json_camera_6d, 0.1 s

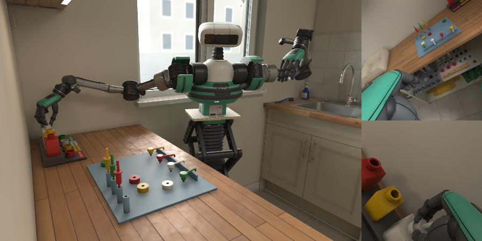R -618 8 1131, -15 96 24, -58 11 -81, 13, tips 15 31 124, 23 57 124, 5 62 125, -10 43 56, -22 42 51. L 491 -197 1131, -1 97 26, 75 -17 64, 96, tips 15 12 123, 21 -106 124, 4 -106 125, -13 -107 122, -28 -104 102. Base. Camera 438, 0 -97 -26
{"right": {"position": [-0.618, 0.008, 1.131], "rotation": [0.803, 0.259, -0.537, -0.576, 0.108, -0.810], "gripper": 0.013, "thumb": [0.015, 0.031, 0.124], "index": [0.023, 0.057, 0.124], "middle": [0.005, 0.062, 0.125], "ring": [-0.010, 0.043, 0.056], "little": [-0.022, 0.042, 0.051]}, "left": {"position": [0.491, -0.197, 1.131], "rotation": [-0.658, -0.199, 0.726, 0.753, -0.167, 0.637], "gripper": 0.096, "thumb": [0.015, 0.012, 0.123], "index": [0.021, -0.106, 0.124], "middle": [0.004, -0.106, 0.125], "ring": [-0.013, -0.107, 0.122], "little": [-0.028, -0.104, 0.102]}, "base": [0.000, 0.000, 0.000]}

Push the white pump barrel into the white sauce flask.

{"right": {"position": [-0.619, 0.009, 1.131], "rotation": [0.805, 0.259, -0.534, -0.574, 0.110, -0.811], "gripper": 0.035, "thumb": [0.015, 0.018, 0.124], "index": [0.024, 0.074, 0.125], "middle": [0.005, 0.073, 0.125], "ring": [-0.010, 0.040, 0.059], "little": [-0.021, 0.041, 0.051]}, "left": {"position": [0.491, -0.197, 1.131], "rotation": [-0.658, -0.199, 0.726, 0.753, -0.167, 0.637], "gripper": 0.096, "thumb": [0.015, 0.012, 0.123], "index": [0.021, -0.106, 0.124], "middle": [0.004, -0.106, 0.125], "ring": [-0.013, -0.107, 0.122], "little": [-0.028, -0.104, 0.102]}, "base": [0.000, 0.000, 0.000]}
